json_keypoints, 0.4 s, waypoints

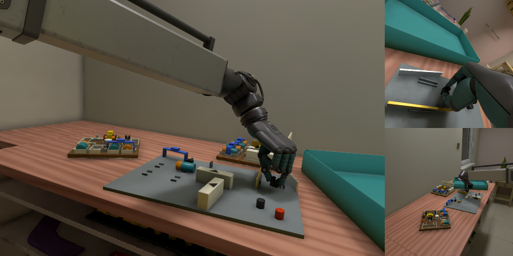R 548 -630 39, -1 0 -100, -61 -80 1, 0, tips 15 35 121, 16 64 122, 6 34 81, -8 30 73, -17 31 64. Base. Camera -6 -466 244, 98 7 -18, 8 -99 6
{"arm": {"points": [549.2, -629.6, 158.7, 554.1, -621.9, 38.6, 542.0, -637.8, 38.8], "thumb": [15.3, 34.7, 120.9], "index": [16.2, 63.5, 122.4], "middle": [6.5, 33.7, 80.6], "ring": [-8.2, 29.9, 72.6], "little": [-16.8, 31.1, 63.8]}, "base": [0.0, 0.0, 0.000]}

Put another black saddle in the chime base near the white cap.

{"arm": {"points": [564.3, -590.0, 203.8, 569.0, -581.8, 83.8, 557.9, -598.5, 83.9], "thumb": [16.3, 42.8, 118.3], "index": [16.7, 54.9, 120.3], "middle": [6.5, 32.2, 74.1], "ring": [-8.1, 28.3, 66.4], "little": [-15.8, 30.9, 58.5]}, "base": [0.0, -0.1, 0.000]}
